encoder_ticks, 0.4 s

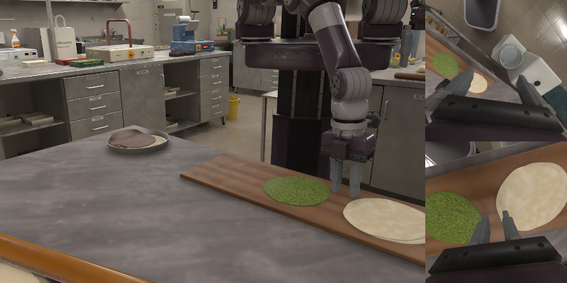R joints -25 73 14 52 3 39 56, 539 46 55, 3 6 -100, 54 84 6, 30. L joints 9 8 9 129 0 33 -9, 342 236 301, 0 0 -100, 0 100 0, 94. Torso joints 872. Base. Camera 1292 -108 408, -93 -17 -32, -18 98 -1
1761,2877,2203,2635,2087,2489,2681,30,2154,2144,2156,3513,2047,2427,1943,94,872,0,0,2048

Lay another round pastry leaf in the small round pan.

1749,2939,2177,2575,2089,2502,2659,30,2154,2144,2156,3513,2048,2427,1941,94,872,0,0,2048
